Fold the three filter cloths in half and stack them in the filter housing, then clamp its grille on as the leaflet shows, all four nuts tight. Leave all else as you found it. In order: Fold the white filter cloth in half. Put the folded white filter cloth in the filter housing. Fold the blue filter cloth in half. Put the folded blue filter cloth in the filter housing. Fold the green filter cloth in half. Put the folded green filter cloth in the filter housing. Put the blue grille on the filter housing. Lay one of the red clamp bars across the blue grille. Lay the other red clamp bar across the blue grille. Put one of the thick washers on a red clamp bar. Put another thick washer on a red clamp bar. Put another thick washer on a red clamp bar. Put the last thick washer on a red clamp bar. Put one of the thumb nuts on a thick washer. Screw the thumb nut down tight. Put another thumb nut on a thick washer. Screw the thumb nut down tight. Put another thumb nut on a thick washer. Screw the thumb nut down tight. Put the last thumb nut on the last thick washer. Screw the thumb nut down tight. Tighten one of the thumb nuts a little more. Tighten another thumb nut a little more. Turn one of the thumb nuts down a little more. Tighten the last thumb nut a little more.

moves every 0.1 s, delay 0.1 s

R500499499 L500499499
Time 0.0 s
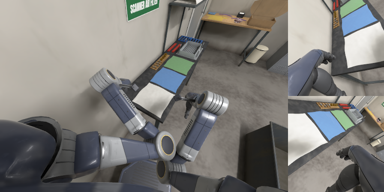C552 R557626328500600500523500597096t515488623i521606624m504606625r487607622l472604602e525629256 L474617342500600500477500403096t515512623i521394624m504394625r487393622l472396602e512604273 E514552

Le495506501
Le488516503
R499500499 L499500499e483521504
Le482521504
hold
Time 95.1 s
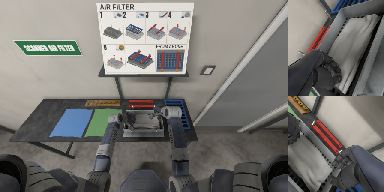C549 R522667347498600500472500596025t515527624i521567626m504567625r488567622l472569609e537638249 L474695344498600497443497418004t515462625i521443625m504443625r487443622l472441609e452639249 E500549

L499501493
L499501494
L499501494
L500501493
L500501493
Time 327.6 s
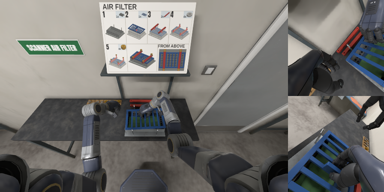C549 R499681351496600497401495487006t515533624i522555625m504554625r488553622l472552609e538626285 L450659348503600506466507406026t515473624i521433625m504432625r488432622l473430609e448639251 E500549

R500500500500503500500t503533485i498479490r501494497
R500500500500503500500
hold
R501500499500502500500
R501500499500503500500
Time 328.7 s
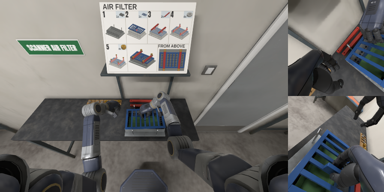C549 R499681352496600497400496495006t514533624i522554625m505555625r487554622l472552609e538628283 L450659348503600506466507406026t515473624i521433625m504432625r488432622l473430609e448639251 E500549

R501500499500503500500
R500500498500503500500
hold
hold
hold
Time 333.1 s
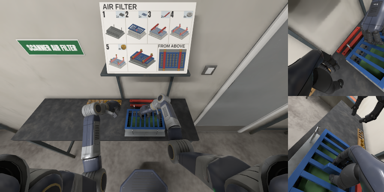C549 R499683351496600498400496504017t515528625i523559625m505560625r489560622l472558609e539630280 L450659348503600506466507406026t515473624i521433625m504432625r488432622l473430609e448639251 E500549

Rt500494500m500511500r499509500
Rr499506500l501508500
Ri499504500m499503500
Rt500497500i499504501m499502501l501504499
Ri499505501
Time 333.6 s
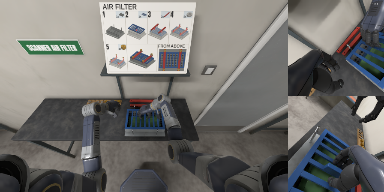C549 R499683351496600498400496504034t515522625i521571625m504573625r488573622l472575610e539630280 L450659348503600506466507406026t515473624i521433625m504432625r488432622l473430609e448639251 E500549

Ri500505501m500502501
Rt500497500m500502500
Rt500496500i500506501
R500500499m500502500
R500498499i500507501m500502500
R500495499m500501500
R500493499i500499499m500499500
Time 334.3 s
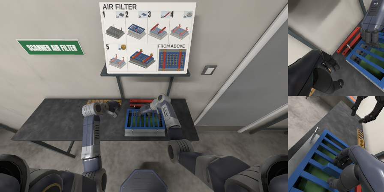C549 R499682351496600498400496504041t515519624i521577626m504575625r488573622l473576609e539630280 L450659348503600506466507406026t515473624i521433625m504432625r488432622l473430609e448639251 E500549

R500492499t500501500i500496499
R500489500500501499500
R500485502501503498500t500502500
R500483503501503498500
R500484503501503498500
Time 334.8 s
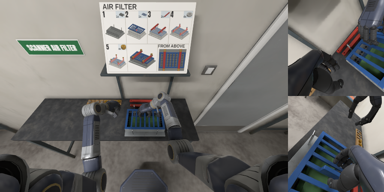C549 R499676352497600499400498506039t515520624i521574625m504574625r488573622l473576609e538630280 L450659348503600506466507406026t515473624i521433625m504432625r488432622l473430609e448639251 E500549

R500484503501503498500
R501485502501503498500
R501491501
R500497500
R500499499
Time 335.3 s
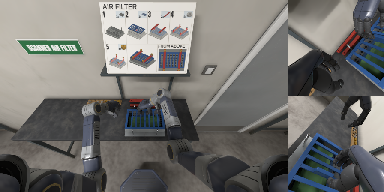C549 R499670354500600500401500511038t515520624i521574625m504574625r488573622l473576609e538629280 L450659348503600506466507406026t515473624i521433625m504432625r488432622l473430609e448639251 E500549

hold
R500499500500502500500
R500497506500508501500
R500495512500514502500
R500494515500517502500
R499493515501518502500
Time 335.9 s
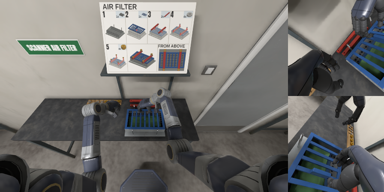C549 R498668358499600500403499525038t515520624i521574625m504574625r488573622l473576609e537629280 L450659348503600506466507406026t515473624i521433625m504432625r488432622l473430609e448639251 E500549

R499493515501518502500
R500494514501518502500
R499494515501518503500
R499494514500517502500
R500494515500517502500
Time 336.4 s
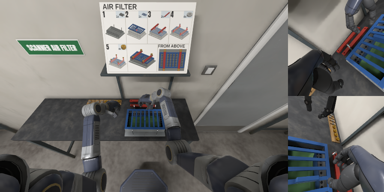C549 R497665366494600502417494556038t515520624i521574625m504574625r488573622l473576609e535629279 L450659348503600506466507406026t515473624i521433625m504432625r488432622l473430609e448639251 E500549

R500494515501518502500
R499496514501518501500
R498498514501518501500
R498499515501517501500
R498499515501517501500
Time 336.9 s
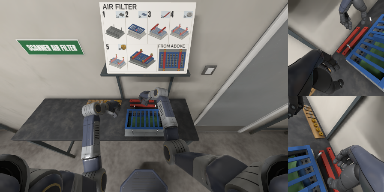C549 R497664375492600504441492580038t515520624i521574625m504574625r488573622l473576609e533628279 L450659348503600506466507406026t515473624i521433625m504432625r488432622l473430609e448639251 E500549

R499499515501518500500
R499500514501518500500
R499499515501518501500
R499500514501518501500
R499499514501518500500
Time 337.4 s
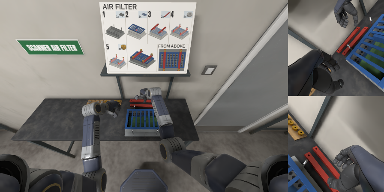C549 R496664383493600507467491594038t515520624i521574625m504574625r488573622l473576609e529626281 L450659348503600506466507406026t515473624i521433625m504432625r488432622l473430609e448639251 E500549

R499499515501518500500
R498499515501517501500e486486511
R499499513501516501500
R500499507501510500500
hold
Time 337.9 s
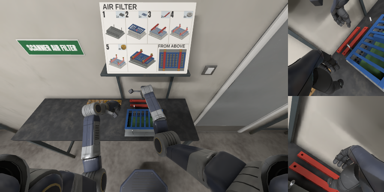C549 R495664392495599510501490599038t515520624i521574625m504574625r488573622l473576609e522620286 L450659348503600506466507406026t515473624i521433625m504432625r488432622l473430609e448639251 E500549

hold
R501499498
hold
hold
R501501499
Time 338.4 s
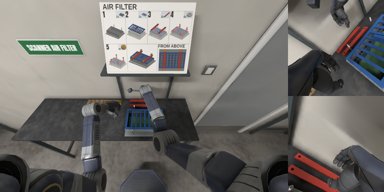C549 R495664392495599511502489599038t515520624i521574625m504574625r488573622l473576609e522620286 L450659348503600506466507406026t515473624i521433625m504432625r488432622l473430609e448639251 E500549

R501504499e500504502 Le500505504
R501508499e500509502 Le500510506
R501511499e500512501 L501498499e500512508
R501513499e500513501 Le500513509
R501516499e500516501 Le500516510
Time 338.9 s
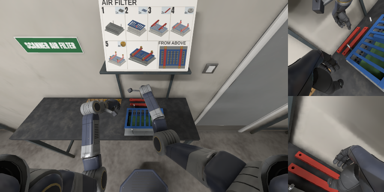C549 R495664392495599511502489599038t515520624i521574625m504574625r488573622l473576609e522619286 L450655348503600506466507406026t515473624i521433625m504432625r488432622l473430609e448638253 E500549

R500518498e500518501 Le500517512
R500518499e500519501 Le501518513
R501519499e500519502 Le501518514
R501519499e500519501 Le500518514
R501519499e500519501 L500499499e500517515
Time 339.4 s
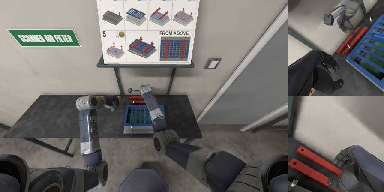C549 R495664392495599511502489599038t515520624i521574625m504574625r488573622l473576609e522619286 L450644348503600506466507406026t515473624i521433625m504432625r488432622l473430609e448637258 E500549

R500518499e500518501 Le500516514
R501516499e500516501 Le500514513
R501513498e500514501 Le500511511
R501511498e500511501 L501500499e500509509
R500508499e500508502 Le500507507
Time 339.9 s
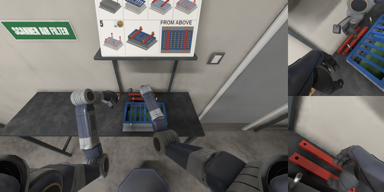C549 R495664392495599511502489599038t515520624i521574625m504574625r488573622l473576609e522619286 L450635348503600506466507406026t515473624i521433625m504432625r488432622l473430609e448636265 E500549

R500504499e500504502
R501501499
hold
hold
R501505499498500501500
R501510499496500501500
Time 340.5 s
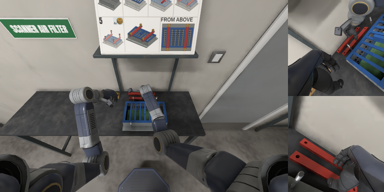C549 R495664392495599511502489599038t515520624i521574625m504574625r488573622l473576609e522620286 L450633348503600506466507406026t515473624i521433625m504432625r488432622l473430609e448636267 E500549

R501512500495500500500
R501512501496500500500
R501509500497500500500
R501505499
R501503499
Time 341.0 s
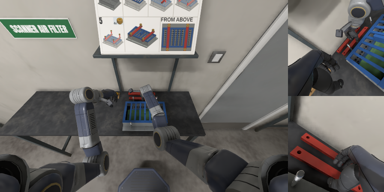C549 R495670392495600503502497600038t515520624i521574625m504574625r488573622l473576609e523616290 L450633348503600506466507406026t515473624i521433625m504432625r488432622l473430609e448636267 E500549

R501503499
R501504499499500500500
R501503499
R501502499
hold
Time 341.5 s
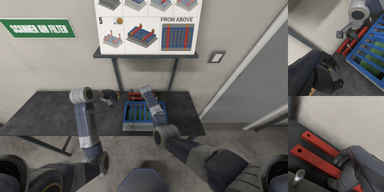C549 R495672393495600502502498600038t515520624i521574625m504574625r488573622l473576609e523616291 L450633348503600506466507406026t515473624i521433625m504432625r488432622l473430609e448636267 E500549

hold
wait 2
Rt500504500i500496500m500495500r500494500l500495500
hold
Rt500504500i500496500m500495500r500494500l500495500
Rt500504500i500496500m500495500r500494500l500495500
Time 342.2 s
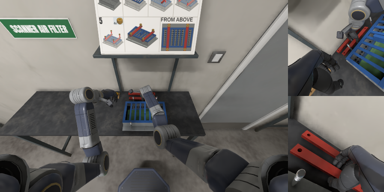C549 R495672393495600502502498600032t515522624i521570625m504569625r488568622l472571609e523616291 L450633348503600506466507406026t515473624i521433625m504432625r488432622l473430609e448636267 E500549

Rt500504500i500496500m500495500r500494500l500495500
Rt500505500i500496500m500495500r500494500l500495500
Rt500505500i500496500m500495500r500500499l500495500
Rt500501500i500496500m500499500l500495500
Rt500500499i500496500l500495500
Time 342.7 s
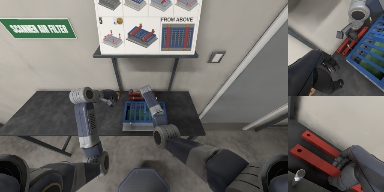C549 R495672393495600502502498600023t515525625i521564625m504563626r488564622l472563609e523616291 L450633348503600506466507406026t515473624i521433625m504432625r488432622l473430609e448636267 E500549

Rt500505499i500499500m500498499
Rt501512498i500497499m500496499
Rt501518496i500494498m500495498r500499500
Rt501519495i500493497m500494498
Ri500492497m501493498
Rr500498500
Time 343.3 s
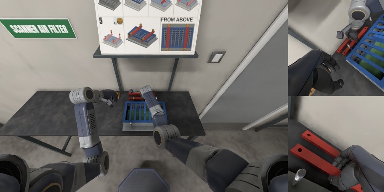C549 R495672393495600502502498600021t515527624i521564625m504563626r488564621l472559609e523616291 L450633348503600506466507406026t515473624i521433625m504432625r488432622l473430609e448636267 E500549

hold
hold
R500496498
R500494498
R501492499r500497499
R501491499
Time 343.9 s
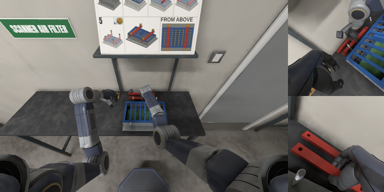C549 R495671392495600502502498600021t516527625i521564625m504563626r488564622l472559609e523616290 L450633348503600506466507406026t515473624i521433625m504432625r488432622l473430609e448636267 E500549

R500492498
R500491498
R501485497
R501478496
R500475495
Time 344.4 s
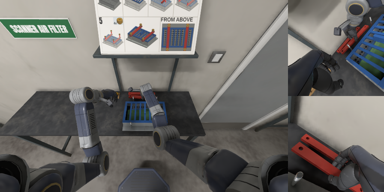C549 R495666392495600502502498600021t516527625i521564625m504563626r487563621l472559609e522617290 L450633348503600506466507406026t515473624i521433625m504432625r488432622l473430609e448636267 E500549

R500474495
R501474496
R501475496
R500475496
R500475495
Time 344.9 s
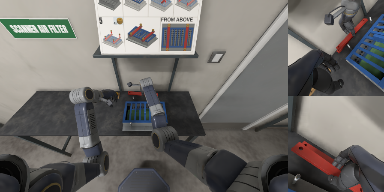C549 R495653390495600502502498600021t516527625i521564625m504563626r487563621l472559609e521616289 L450633348503600506466507406026t515473624i521433625m504432625r488432622l473430609e448636267 E500549

R501475495
R501477496
R501485497
hold
R501499499
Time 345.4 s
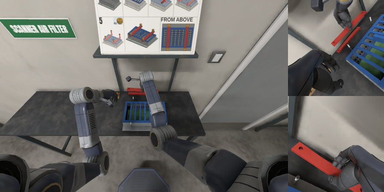C549 R495642388495600502502498600021t516527625i521564625m504563626r487563621l472559609e519615289 L450633348503600506466507406026t515473624i521433625m504432625r488432622l473430609e448636267 E500549

Rt499517495
R501498498500499500500
R504498493500494500500
R508499489500489501500
R510499487500487501500
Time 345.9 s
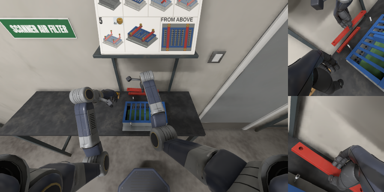C549 R496641387495600502498498600021t516527625i521564625m504563626r487563621l472559609e520616289 L450633348503600506466507406026t515473624i521433625m504432625r488432622l473430609e448636267 E500549

R510499486500487500500
R509499486500487500500
R508499486500487500500e504506495
R509499486500487500500
R509499486500486500500
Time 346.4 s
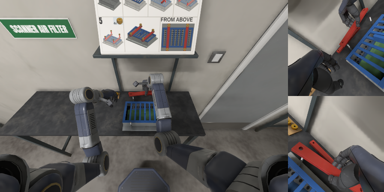C549 R501641380495600501471498596021t516527625i521564625m504563626r487563621l472559609e524622284 L450633348503600506466507406026t515473624i521433625m504432625r488432622l473430609e448636267 E500549

R509499487500486500500
R509498487500487501500
R509498486500487501500
R509499486500487500500
R508500486499487500500
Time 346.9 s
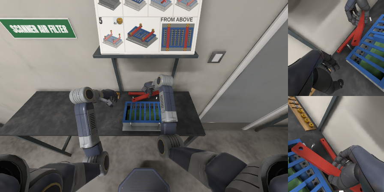C549 R505641374494600500450497587021t516527625i521564625m504563626r487563621l472559609e527624283 L450633348503600506466507406026t515473624i521433625m504432625r488432622l473430609e448636267 E500549

R508499486499487500500
R509498487500487500500
R509498487500486500500t498517495m500493497r501497499
R509500487500486500500
R508501488500486500500
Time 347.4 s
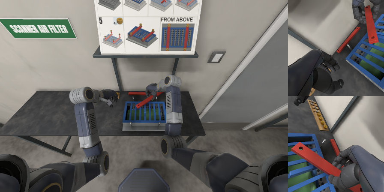C549 R510641366495600498428498569021t516527625i521564625m504563626r488563621l472559609e532626283 L450633348503600506466507406026t515473624i521433625m504432625r488432622l473430609e448636267 E500549

R508500489499486500500
R508500490499486500500
R508500490500486500500
R508500489500486500500
R508500489500486501500
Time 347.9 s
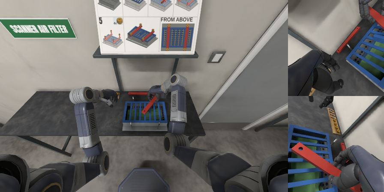C549 R514642361496600497412498548021t516527625i521563625m504563626r488563621l472559609e535625286 L450633348503600506466507406026t515473624i521433625m504432625r488432622l473430609e448636267 E500549

R508500489500486501500
R508500489500486500500
R508500489500486500500
R508500489499486500500
R508500490499486500500
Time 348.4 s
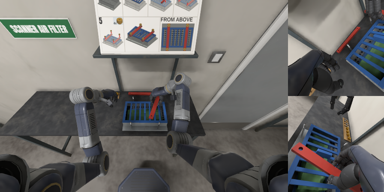C549 R518642355496600496403497523021t516527625i521563625m504563626r488563621l472559609e538624288 L450633348503600506466507406026t515473624i521433625m504432625r488432622l473430609e448636267 E500549

R508500490500486500500
R508501490500487500500
R504501493500491500500
R501502497500496500500
R500502498500497500500
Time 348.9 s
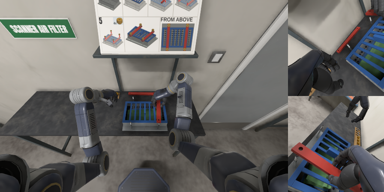C549 R522643352497600495400497501021t516527625i521563625m504563626r488563621l472559609e541624289 L450633348503600506466507406026t515473624i521433625m504432625r488432622l473430609e448636267 E500549

R500502499500497500500
R501502499500498500500
R501502499500498500500
hold
hold
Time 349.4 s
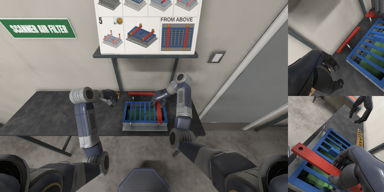C549 R522645351497600494400497497021t516527625i521563625m504563626r488563621l472559609e541623290 L450633348503600506466507406026t515473624i521433625m504432625r488432622l473430609e448636267 E500549

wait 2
R500498500
R499496503
R499493506e506495508
R500491507e513494509
R500490508e517493510
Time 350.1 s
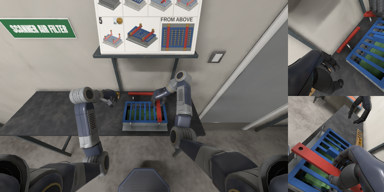C549 R522642354498600494400498497021t516527625i521563625m504563626r488563621l472559609e544622292 L450633348503600506466507406026t515473624i521433625m504432625r488432622l473430609e448636267 E500549

R499489508500499500500e519492511
R499490507e521493510
R499491505e523493508
R498494502e525493505
R499497500501499500500e526494503
